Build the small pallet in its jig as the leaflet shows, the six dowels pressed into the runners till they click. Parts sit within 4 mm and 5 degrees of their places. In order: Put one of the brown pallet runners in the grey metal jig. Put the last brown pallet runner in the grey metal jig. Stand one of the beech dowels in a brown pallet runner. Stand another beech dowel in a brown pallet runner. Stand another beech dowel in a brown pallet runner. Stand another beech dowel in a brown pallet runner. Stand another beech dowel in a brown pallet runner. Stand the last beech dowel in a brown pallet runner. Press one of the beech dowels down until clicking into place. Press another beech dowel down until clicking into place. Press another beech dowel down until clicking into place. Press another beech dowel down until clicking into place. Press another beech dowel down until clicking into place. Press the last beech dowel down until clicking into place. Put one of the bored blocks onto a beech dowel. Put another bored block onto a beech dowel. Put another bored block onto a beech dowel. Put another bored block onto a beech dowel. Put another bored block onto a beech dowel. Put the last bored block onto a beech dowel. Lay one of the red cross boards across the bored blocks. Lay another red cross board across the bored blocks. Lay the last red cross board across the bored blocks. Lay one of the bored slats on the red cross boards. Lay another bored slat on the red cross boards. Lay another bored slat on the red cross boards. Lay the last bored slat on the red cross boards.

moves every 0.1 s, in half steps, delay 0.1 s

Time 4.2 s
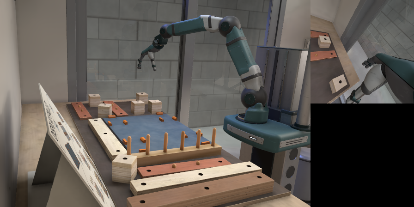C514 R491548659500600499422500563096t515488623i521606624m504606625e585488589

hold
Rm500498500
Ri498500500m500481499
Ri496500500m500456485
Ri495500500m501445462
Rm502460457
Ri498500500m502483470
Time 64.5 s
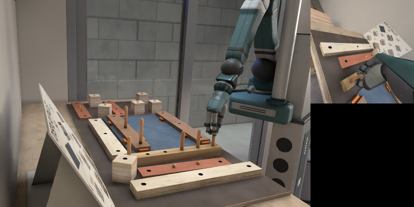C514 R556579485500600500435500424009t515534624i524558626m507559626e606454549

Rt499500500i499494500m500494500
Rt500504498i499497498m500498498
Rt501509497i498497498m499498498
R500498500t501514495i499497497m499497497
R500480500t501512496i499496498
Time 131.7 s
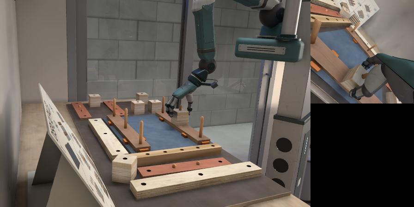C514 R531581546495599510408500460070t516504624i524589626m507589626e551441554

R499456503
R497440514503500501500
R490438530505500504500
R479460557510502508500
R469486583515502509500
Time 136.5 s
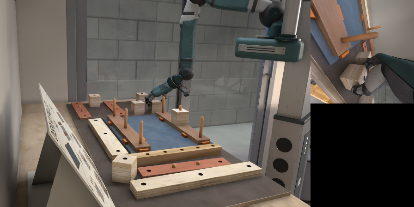C514 R505588613477581555408500461050t515513624i524579625m507579625e547455597

R501432494
R506420487500498500500
R513416468500494500500
R521416450500490500500
R525418438500486500500
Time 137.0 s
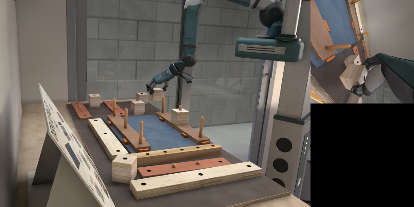C514 R507569608475581554409500459050t515513624i523578625m506578625e552439594

R526424432500484500500
R528440427500482500500
R528462424500482500500
R524492436500486500500
R517514455500490500500
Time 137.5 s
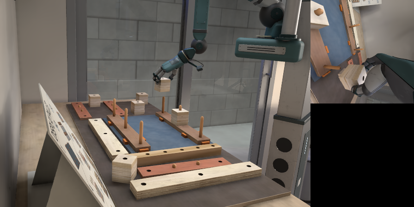C514 R513554590468580550416500446050t515513624i523578625m506578625e560422582

R509516476500494500500
hold
hold
hold
R500508500499502498500
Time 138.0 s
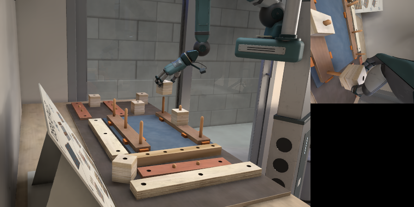C514 R515556586466580549418500443050t515513624i523578625m506578625e558423579

R497518499498502497500
R498524501
R500524500t499516498m500492499
R502528499
R502536499
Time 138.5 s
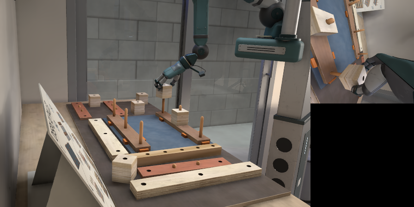C514 R515561586468581548417501444050t515513624i523578625m506578625e556427579

R502540499497502499500
R500542500493504497500
R498534501492508495500
R500528500489510493500
R498524501486512492500
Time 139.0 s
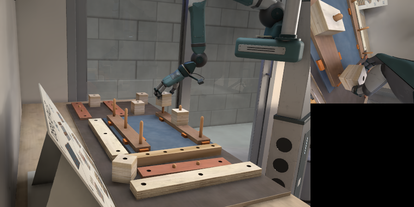C514 R515571586471584546415500447050t514513624i523578625m506578626e551436580

R498526501486514492500
R498526501487514494500
R500526500489512493500t502515498m500491498
R500522500492508495500
R500520500494506499500
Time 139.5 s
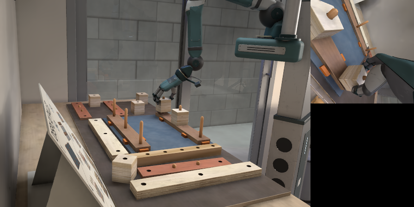C514 R515578586482590539410501457050t514513624i523578625m506578625e549440581

R500512500497502499500
R499504498
hold
hold
Rt501512499i500495500m500494499
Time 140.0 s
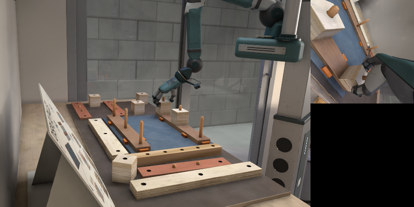C514 R515580586483591538409500458051t515512625i524578625m506578625e548443581

Rt500504500i500498500m500498500
Rt500499500i500501500m500501500
R500502500t500497500i500503500m500503500
Rt500496500i500505500m500505500
Rt500491500i500509500m500510500
Rt500494500
Rt500497500m500505500
R500496500
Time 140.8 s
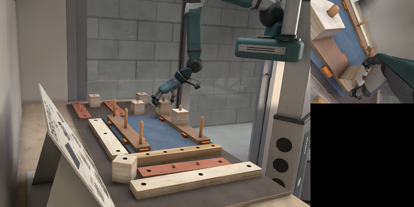C514 R515581585483591538409500458068t515504625i524587625m506588625e548443581

R500478500
R500458500
R498440504
R487434510500502500500
R458456523503502501500
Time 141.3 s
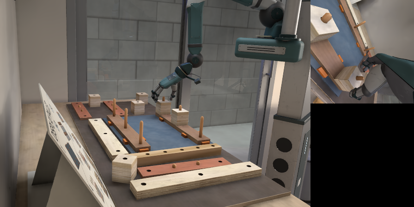C514 R515573586483591538409500458070t515504625i524588625m506589625e551435581

R428490539507502503500
R415514550507502503500
R414522551507502503500
R419524547507502503500
R424526544508500505500
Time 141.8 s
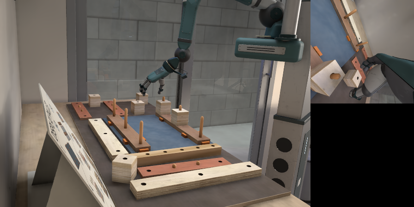C514 R498570595482589542408501460070t515504625i524588625m506589625e552435585

R437524534505500504500
R453520527504500502500
R474510516
R493502504501500502500
hold
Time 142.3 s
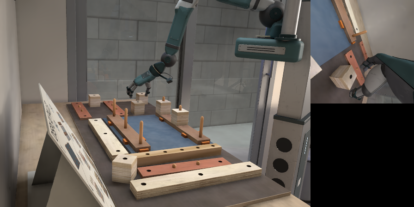C514 R483575604481587546408501460070t515504625i524588625m506589625e548445589

hold
R500500500
hold
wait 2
Re504500500
R500498500e508502498
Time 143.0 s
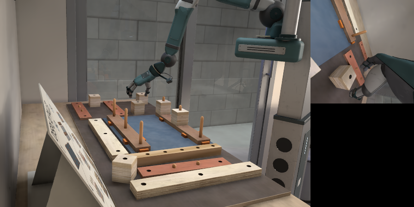C514 R483575604480587546408500460070t515504625i524588625m506589625e548445589

Re511502498
Re511502498
Re512504497
Re515506498
Re517506497
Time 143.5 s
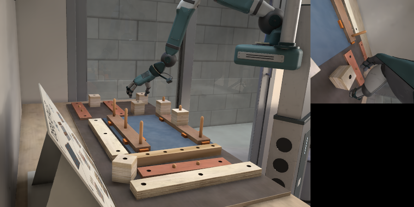C514 R483575604480587546408500460070t515504625i524588625m506589625e551446589

Re517506497
Re517508497
Re520508497
Re520510497
Re520510497
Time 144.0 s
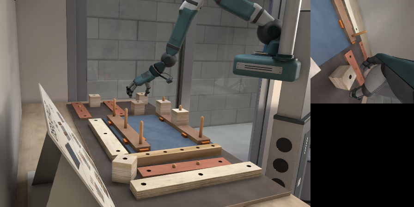C514 R483575604480586546408500460070t515504625i524588625m506589625e555448588

R500500500e517510497
Re513510499
Re511506498
R501502502
hold
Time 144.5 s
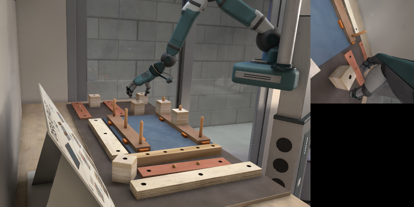C514 R483575604480587546408500460070t515504625i524588625m506589625e559450587

hold
hold
hold
R500520500
R499538498497502499500
R497544499
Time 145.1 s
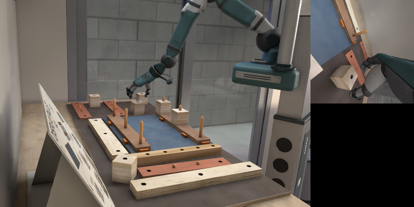C514 R483578604480587546408500460070t515504625i524588625m506589625e559451587

R498538501
R503532501
R502524499
R499514498
hold
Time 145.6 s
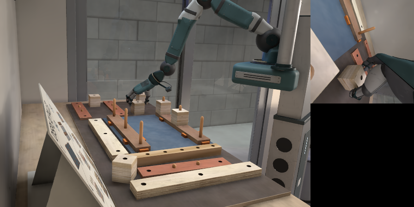C514 R483586604481587545408500461070t515504625i524588625m506589625e554458588

hold
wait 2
Rt500504500i500495500m500495500
hold
Rt500504500i500495500m500495500
Rt500504500i500495500m500495500
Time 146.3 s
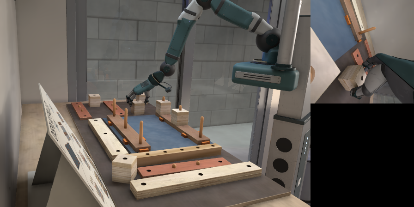C514 R483586604481587545408500461062t515507625i524584625m506585625e554458588

Ri500495500m500495500
Rt500504500i500495500m500495500
Rt500504500i500495500m500495500
Rt500504500i500495500m500495500
Rt500502500i500499500m500499500
Rt501509500i500498500m500497499
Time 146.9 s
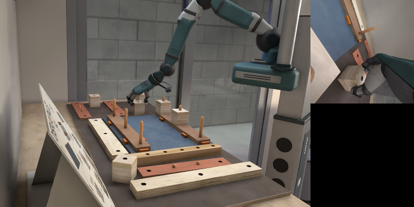C514 R483586604481587545408500461052t515510625i524577625m506578626e554458588

Rt501515498i500495499m500495498
Rt501515498i499494499m500494498
R500496500t501516498i499492499m500492498
R500474493500498500500i499491499m500491498
R500452481500496500500
R497442450500490500500
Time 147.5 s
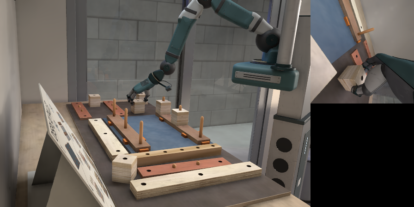C514 R483583603480587545408500460050t515512624i524577625m507578625e555457588

R496446420500484500500
R491450402500480500500
R493454396500480500500
R493456394500480500500
R492458392500480500500
